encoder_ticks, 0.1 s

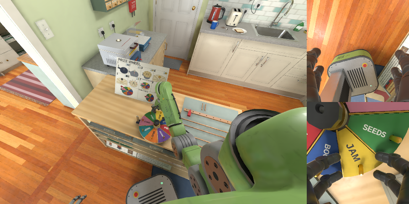R joints 5 -3 44 67 128 139 94, 507 -210 904, -1 -1 -100, 88 47 -1, 57, tips 18 -36 139, 18 37 140, -18 36 139, -18 -37 138. L joints 69 -14 -9 104 151 96 -116, 163 428 688, 0 0 -100, 95 -30 0, 126, tips 18 74 147, 18 -74 147, -18 -74 147, -18 74 147. Torso joints 773. Base. Head -20 52. Camera 103 9 1616, 58 -23 -79, -34 -94 2
2102,2010,2550,2813,3499,3631,3123,57,18,-36,139,18,37,140,-18,36,139,-18,-37,138,2833,1893,1943,3233,3765,3138,732,126,18,74,147,18,-74,147,-18,-74,147,-18,74,147,773,0,0,2048,1821,2641

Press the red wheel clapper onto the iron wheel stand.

2102,2011,2550,2812,3498,3631,3122,59,18,-37,139,18,38,139,-18,38,138,-18,-38,138,2833,1893,1943,3233,3765,3138,732,126,18,74,147,18,-74,147,-18,-74,147,-18,74,147,773,0,0,2048,1821,2641
